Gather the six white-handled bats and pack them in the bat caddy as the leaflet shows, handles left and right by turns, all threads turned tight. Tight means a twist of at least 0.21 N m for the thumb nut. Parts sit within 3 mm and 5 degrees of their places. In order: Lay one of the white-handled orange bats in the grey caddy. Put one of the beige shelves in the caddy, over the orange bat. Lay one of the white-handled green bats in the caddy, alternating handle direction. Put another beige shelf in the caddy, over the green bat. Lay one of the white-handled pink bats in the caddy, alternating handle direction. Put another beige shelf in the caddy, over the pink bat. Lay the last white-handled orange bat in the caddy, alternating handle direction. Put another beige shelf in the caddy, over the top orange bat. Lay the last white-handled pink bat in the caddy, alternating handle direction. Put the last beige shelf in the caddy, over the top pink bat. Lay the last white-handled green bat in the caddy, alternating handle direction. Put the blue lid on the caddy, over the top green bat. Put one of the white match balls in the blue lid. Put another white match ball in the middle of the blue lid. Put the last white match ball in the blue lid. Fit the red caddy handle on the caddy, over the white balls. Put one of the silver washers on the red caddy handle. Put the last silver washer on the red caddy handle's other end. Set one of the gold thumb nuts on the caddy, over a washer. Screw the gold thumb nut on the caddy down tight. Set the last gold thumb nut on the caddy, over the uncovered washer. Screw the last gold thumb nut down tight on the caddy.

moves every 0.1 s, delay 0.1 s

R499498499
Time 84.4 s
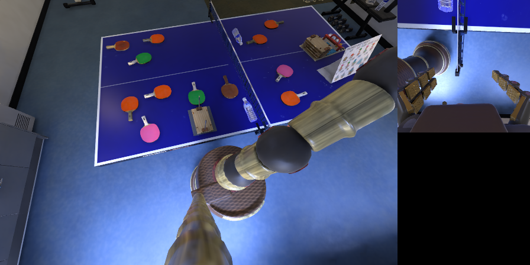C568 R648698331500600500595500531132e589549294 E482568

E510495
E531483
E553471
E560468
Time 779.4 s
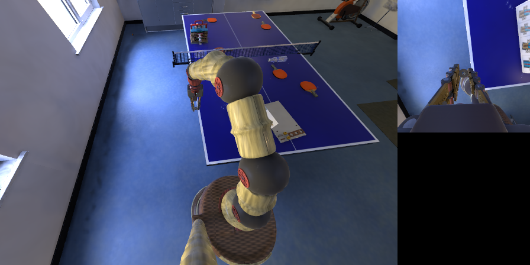C561 R494681400501600500600499504022e525557314 E497560

hold
hold
hold
hold
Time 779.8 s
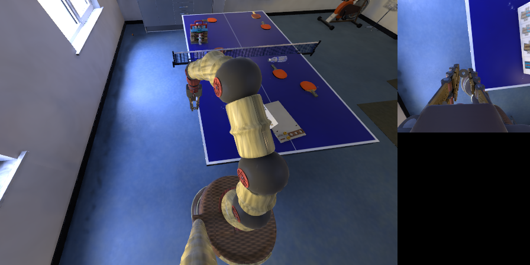C561 R493681401500600500600500504022e524558314 E497560

hold
R503499498
hold
hold
hold
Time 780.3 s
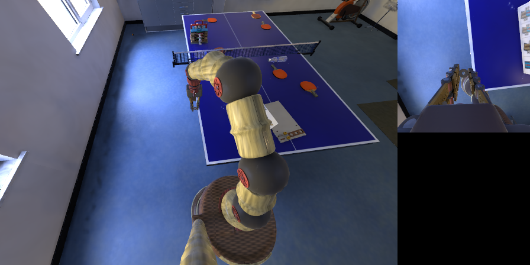C561 R493681400500600500600500504022e524558314 E497560

hold
R501498499 B500501499
B499506493
B498514485
B497522476
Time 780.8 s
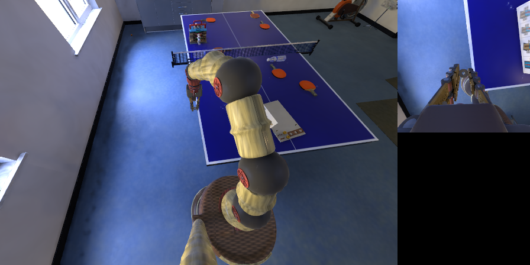C561 R493681400500600500600500504022e523558314 E497560

R498498499500499500500 B496529467
B496536460
B496542454
R501499499 B495547448
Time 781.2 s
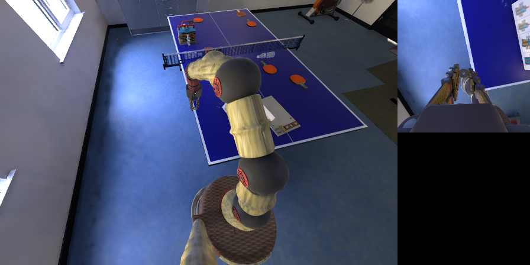C560 R492681401500600500600500505022e524558315 E497560

B495551443
B495555439
B494557437
B494558436
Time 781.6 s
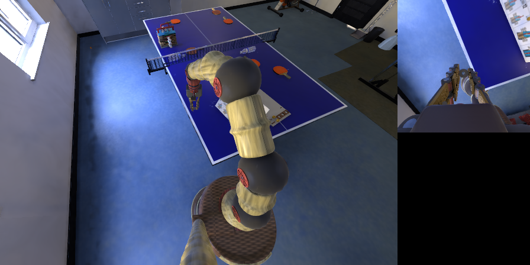C560 R493681401500600500600500505022e525558315 E497560

B495558436
B495556438
B495553441
B495550444
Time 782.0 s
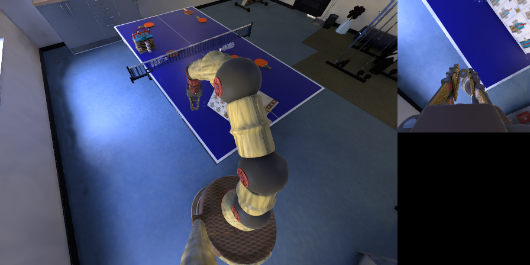C560 R494681401500600500600500505022e526558315 E497560

B495546449
B495540455
B496534463
B497527470
